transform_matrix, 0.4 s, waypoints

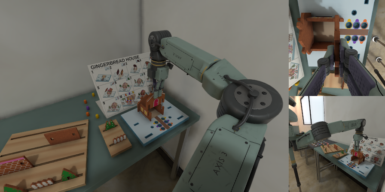R 752 -201 176, 0 0 -100, -92 -38 0, 7. Base. Camera 242 -20 538, 80 -19 -57, -23 -97 0
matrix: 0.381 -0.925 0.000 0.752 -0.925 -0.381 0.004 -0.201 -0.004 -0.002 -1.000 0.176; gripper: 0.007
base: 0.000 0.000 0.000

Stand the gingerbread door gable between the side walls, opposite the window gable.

matrix: 0.365 -0.931 -0.003 0.752 -0.931 -0.365 -0.010 -0.203 0.008 0.007 -1.000 0.151; gripper: 0.000
